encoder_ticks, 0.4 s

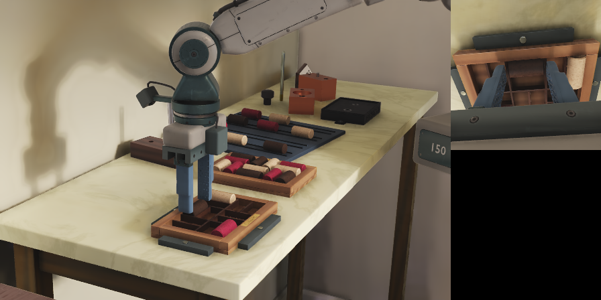R joints -16 64 -48 73 48 64 25, 684 -104 856, 0 0 -100, -88 -47 0, 48. Torso joints 512. Base. Camera 1238 738 1248, -56 -77 -30, -81 58 2
1870,2771,1499,2875,2593,2780,2338,48,512,0,0,2048

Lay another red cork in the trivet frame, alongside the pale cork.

1878,2705,1500,2936,2557,2775,2225,51,512,0,0,2048
